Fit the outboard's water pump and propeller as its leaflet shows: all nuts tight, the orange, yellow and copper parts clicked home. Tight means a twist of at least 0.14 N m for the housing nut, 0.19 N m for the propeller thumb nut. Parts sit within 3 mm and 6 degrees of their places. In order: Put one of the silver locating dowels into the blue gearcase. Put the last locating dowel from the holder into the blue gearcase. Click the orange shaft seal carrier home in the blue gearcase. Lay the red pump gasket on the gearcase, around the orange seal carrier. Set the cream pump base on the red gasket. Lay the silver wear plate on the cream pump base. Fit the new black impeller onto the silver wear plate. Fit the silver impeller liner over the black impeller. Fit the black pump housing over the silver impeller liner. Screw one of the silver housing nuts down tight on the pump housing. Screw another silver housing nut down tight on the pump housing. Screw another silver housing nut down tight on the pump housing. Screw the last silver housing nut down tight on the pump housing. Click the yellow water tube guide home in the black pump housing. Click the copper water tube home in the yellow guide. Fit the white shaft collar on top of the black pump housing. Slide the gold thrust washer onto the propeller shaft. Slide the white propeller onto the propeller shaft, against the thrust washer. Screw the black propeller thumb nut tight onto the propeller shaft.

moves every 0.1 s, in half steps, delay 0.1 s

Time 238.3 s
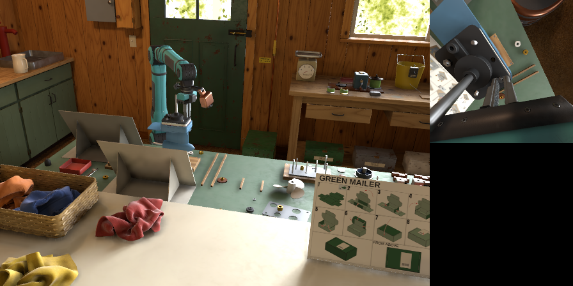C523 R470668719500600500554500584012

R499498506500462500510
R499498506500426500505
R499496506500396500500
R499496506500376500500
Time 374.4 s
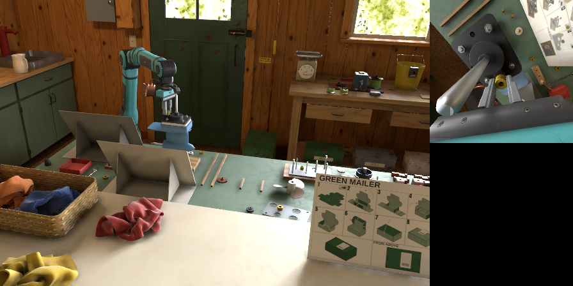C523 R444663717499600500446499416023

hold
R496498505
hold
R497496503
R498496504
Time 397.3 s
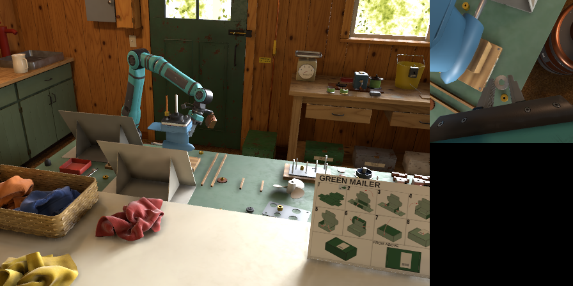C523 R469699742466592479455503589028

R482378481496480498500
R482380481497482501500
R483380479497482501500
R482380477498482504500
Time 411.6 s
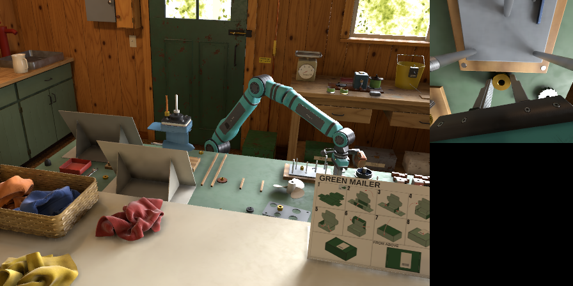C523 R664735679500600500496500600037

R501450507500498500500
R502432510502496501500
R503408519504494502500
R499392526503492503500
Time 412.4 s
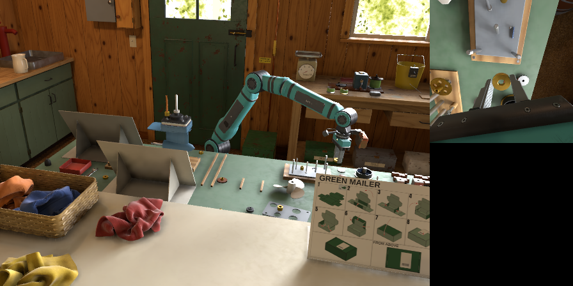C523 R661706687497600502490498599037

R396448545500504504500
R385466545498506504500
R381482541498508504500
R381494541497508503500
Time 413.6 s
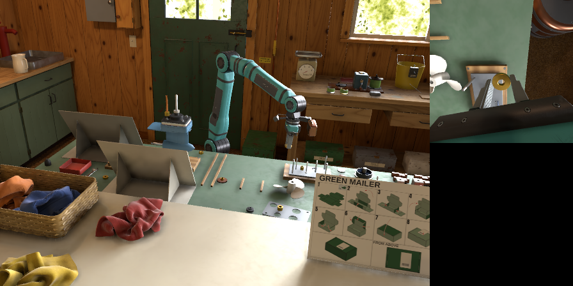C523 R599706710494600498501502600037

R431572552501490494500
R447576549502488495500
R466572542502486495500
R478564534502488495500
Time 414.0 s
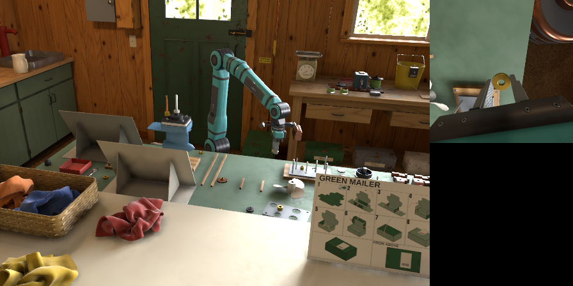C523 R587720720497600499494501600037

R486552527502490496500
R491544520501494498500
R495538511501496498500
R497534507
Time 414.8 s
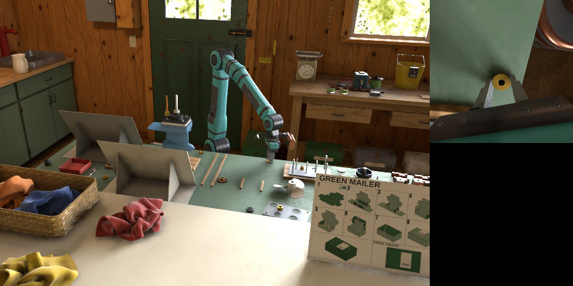C523 R584735725500600500487500599037

hold
hold
R499500502500500500517
hold
hold
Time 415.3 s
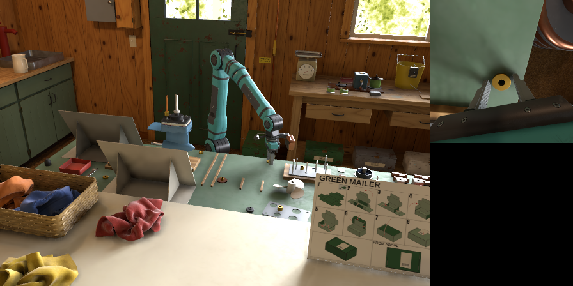C523 R584735725500600500487500599054

hold
R499494502
R499484502
R497472501497498503500
R492460503491494509500
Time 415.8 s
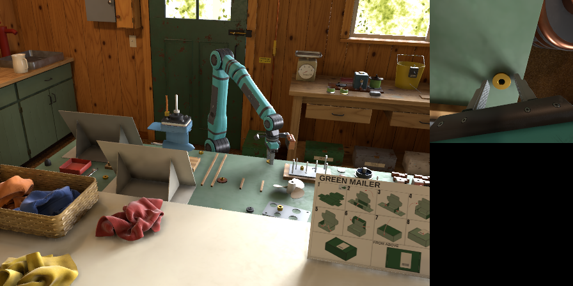C523 R584733724499600500487500599054

R488460503488488517500
R485464504484484526500
R486472502482480531500
R488476501479480532500
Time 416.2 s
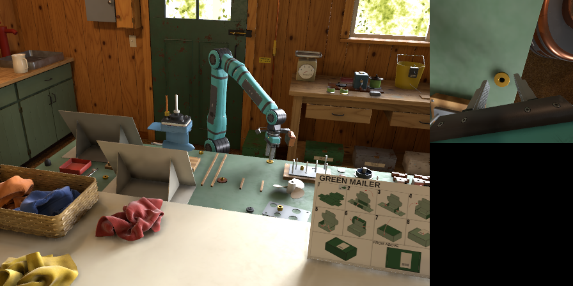C523 R582727725485598490477507597054

R491480500479480532500
R493484501479478532500
R496490500481478533500
R498494499481480533500
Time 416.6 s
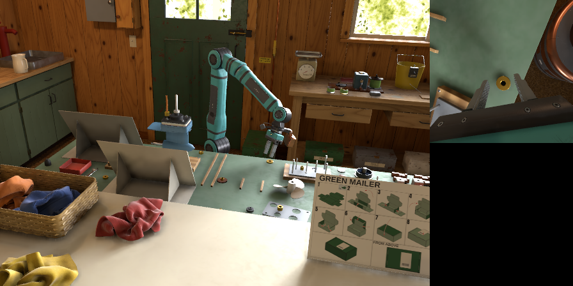C523 R581724725468591474462513591054

R501498498483480534500
R503498497482480536500
R505500498482480536500
R505500498482480536500
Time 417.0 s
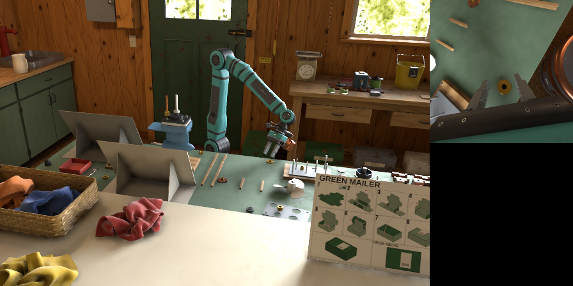C523 R581724724453578459447512584054

R504500500482480536500
R504498500482482536500
R504498500483484534500
R504498502482486531500
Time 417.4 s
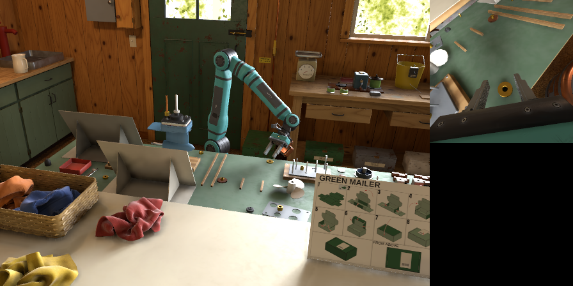C523 R582724723442560445435508576054

R504498502483486528500
R502496501486488527500
R501496503488490521500
R501498503490494517500
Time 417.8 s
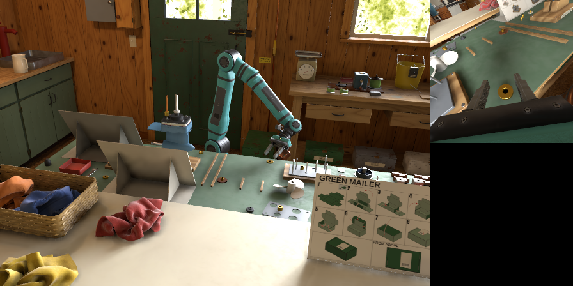C523 R583724723438544435428502570054

R501496503492496512500
R499498502496496509500
R498496504498498505500
hold
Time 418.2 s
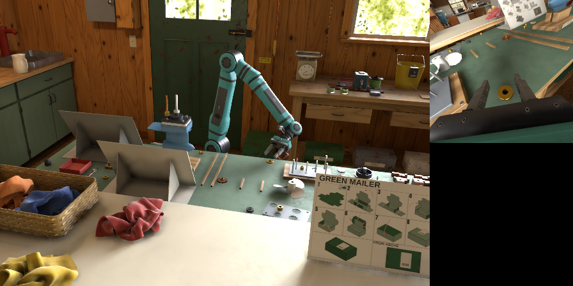C523 R583724723437538432426500568054

R499498502
hold
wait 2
R499506502
R498516504
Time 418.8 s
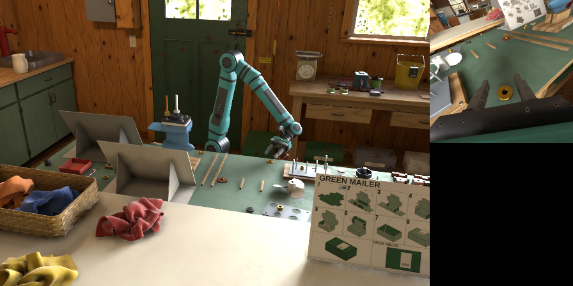C523 R583724723437538432427500568054

R498528504
R499534502
R499532502
R499524502
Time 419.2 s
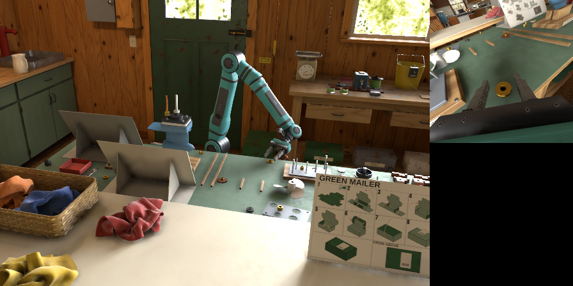C523 R583730723437537432427500568054

R499512502
R499504502
hold
R498498504498500499475
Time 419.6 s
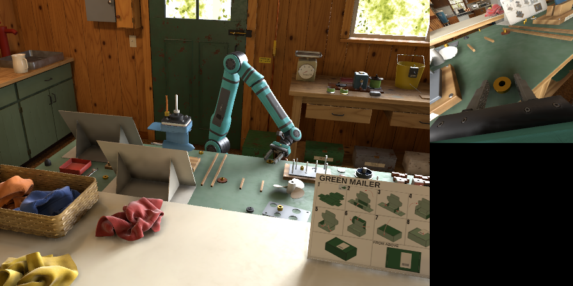C523 R583733724437537432427500568054

R499498502
R499498502500500500500
hold
hold
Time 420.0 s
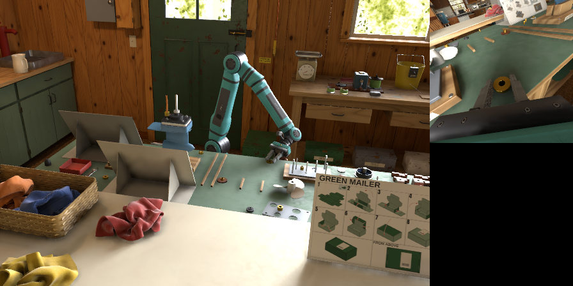C523 R583733724437537432427500568036

hold
R499488502500500500490
R495476502501500498500
R482460501502502495500
R462450501506504487500
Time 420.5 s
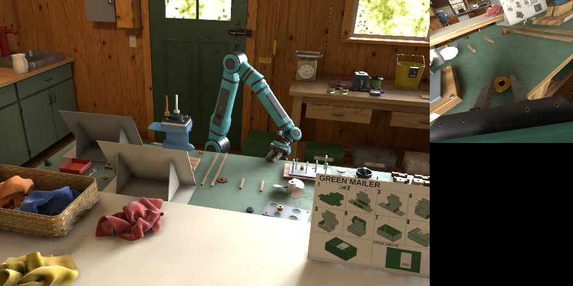C523 R583730724437538432427500568036

R437444498510504478500
R417442495512504468500
R409444492508500462500
R412448491503496460500
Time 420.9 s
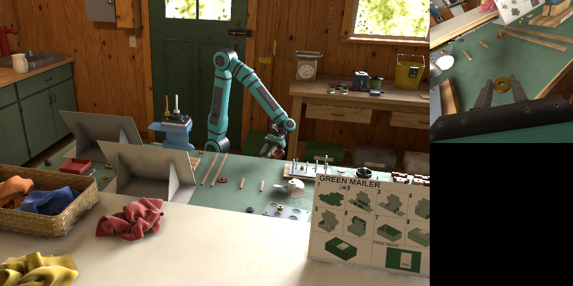C523 R571721723442552437429507570036

R419450490494492460500
R423450490488490459500
R425450491482490461500
R424450492479490464500
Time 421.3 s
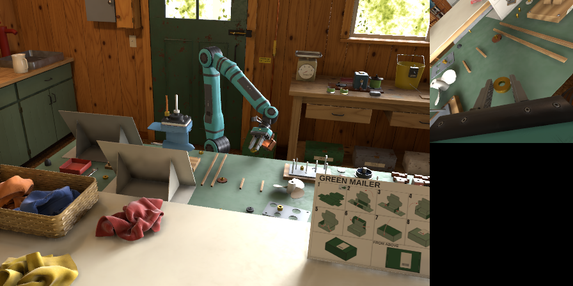C523 R556712720461562432430528566036

R424448494474490466500
R418444496471490467500
R410440501470492469500
R403436507468494473500
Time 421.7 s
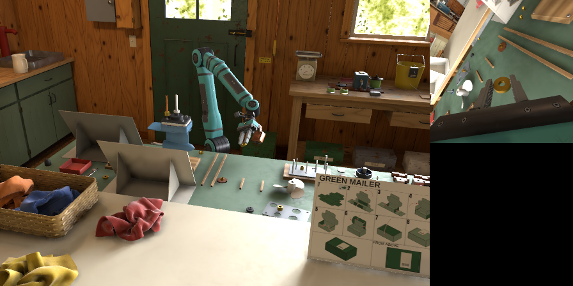C523 R541702719479557420436553555036

R398438511467498476500
R398440513467502481500
R399446516472506485500
R400454517476508489500
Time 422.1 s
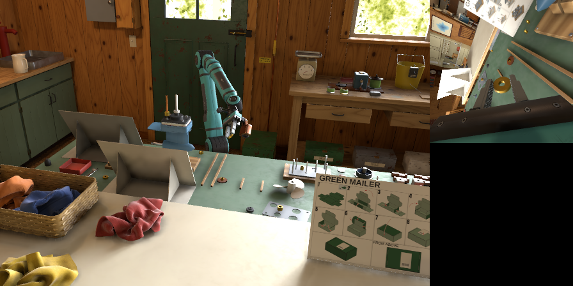C523 R522691721487542410445572541036

R401462519480510491500
R402470524485512493500
R401476526487514494500
R400484527491516496500
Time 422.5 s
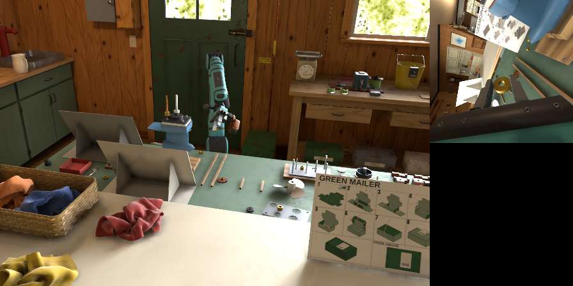C523 R504684725484531406451580535036

R397488528493516497500
R397490528493518497500
R399492529495518498500
R401492530496518498500
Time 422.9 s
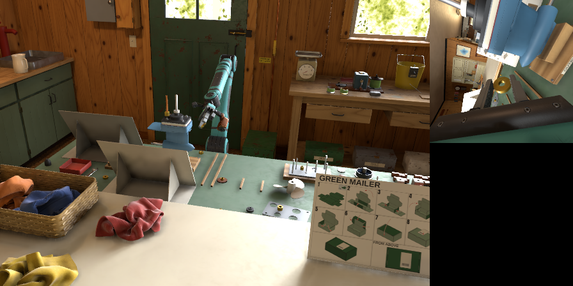C523 R485683730476527407457583535036

R398496531497518497500
R398498531498518495500
R398504531498516495500
R399510529501514494500
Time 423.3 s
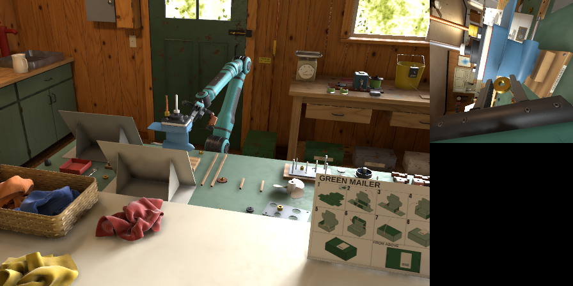C523 R467682736468525409462585537036

R400516527504514491500
R402524528506512487500
R403534526507508484500
R402544524508502477500
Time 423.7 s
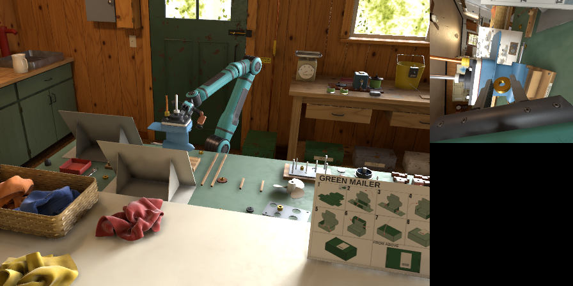C523 R449685742463529412470586541036

R398550518507498470500
R399552509506492468500
R407552498503486464500
R421550486501480463500
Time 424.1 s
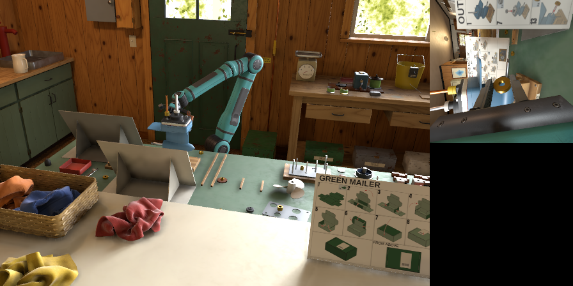C523 R431694745473539412485589544036

R435546473497476463500
R447540461495474467500
R459532451492474470500
R466528445492474474500
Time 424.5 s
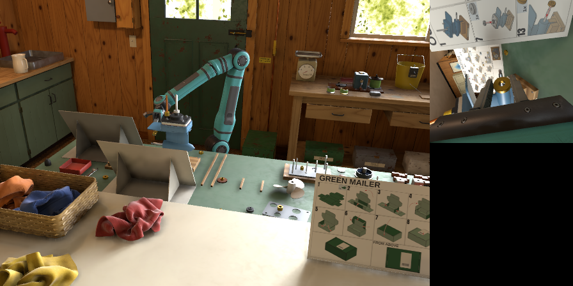C523 R420703739495541409499591541036

R473524444489478480500
R476518445490482484500
R484512453490486489500
R490508463493490490500
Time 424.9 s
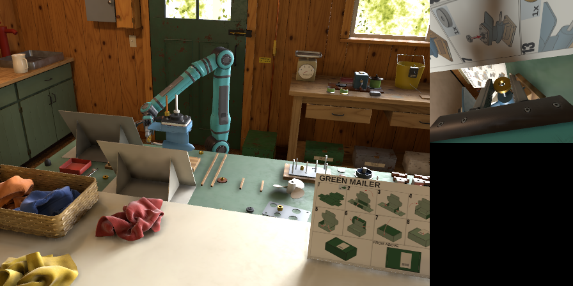C523 R414707729513535407506593536036

R495504476
R500502485497498497500
R504500491
R508500493
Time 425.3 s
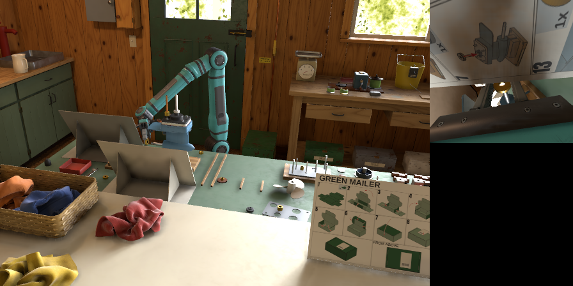C523 R413708724517532407508594533036

R509498495
R511496496
R509496495
R509498495
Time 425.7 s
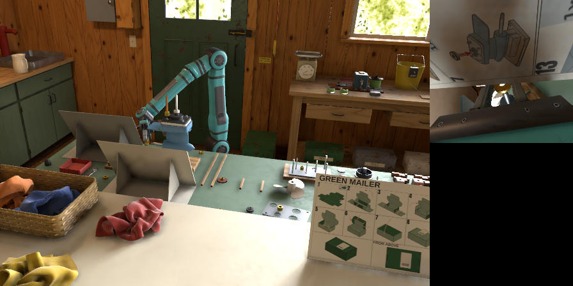C523 R414709723517531407508594533036

R505498498
hold
hold
hold
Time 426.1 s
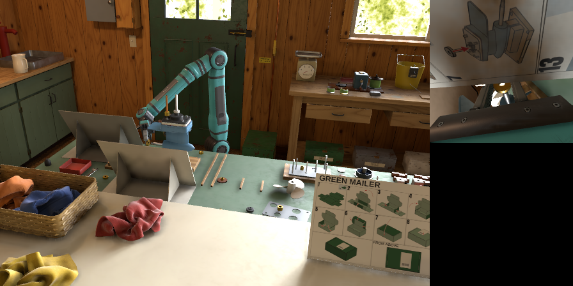C523 R415709722517531407508594533036

hold
R504498500
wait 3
R510496502499500502500
R517494501501502503500
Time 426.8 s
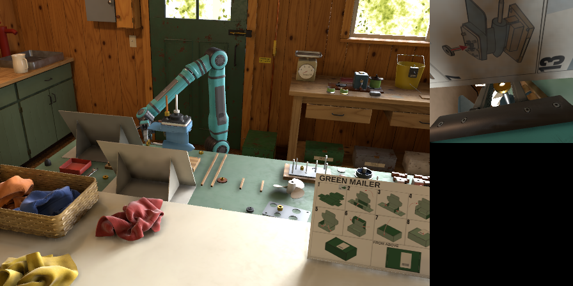C523 R415709722517531407508594533036

R522494501
R521496498
R519498497
R519498497499500502500
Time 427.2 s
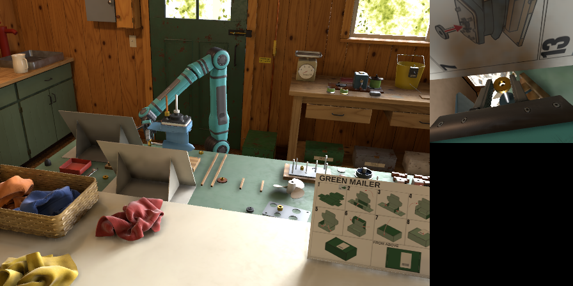C523 R418708722516532407508594534036

R518496499
R518496499
R517496497
R521498496
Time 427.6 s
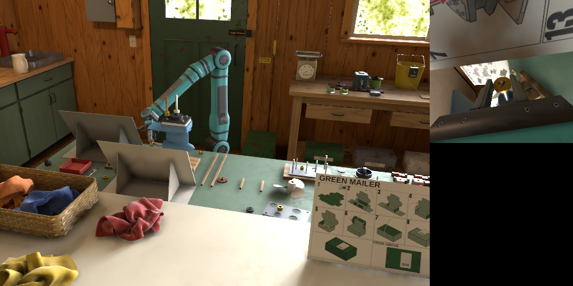C523 R421708721516532407507594533036

R533498495
R547498493
R554496492
R552496491
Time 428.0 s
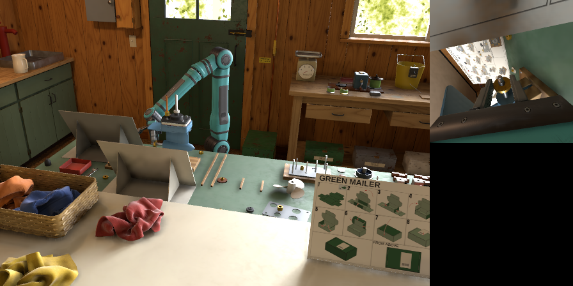C523 R428709720516532407507594533036

R543496493
R533498495
R523498497
R516498498
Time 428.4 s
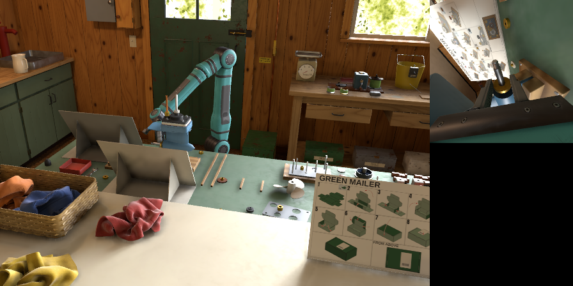C523 R435709718516532407507594533036

R511496500
hold
hold
R504496502500498500512
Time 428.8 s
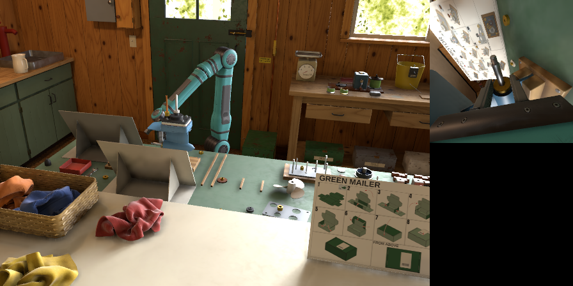C523 R436709718515532407507594534036

hold
hold
R502498501
R502496505
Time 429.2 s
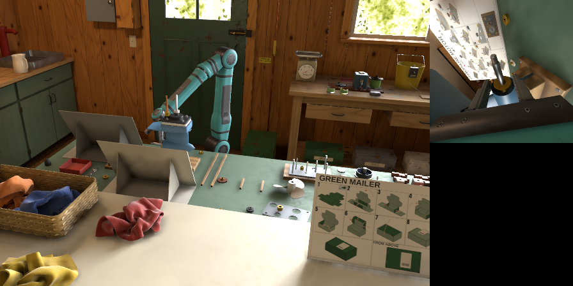C523 R436708718516532407507594534048

R500494515
R500490533500502500500
R501486555504504502500
R520488573509508509508
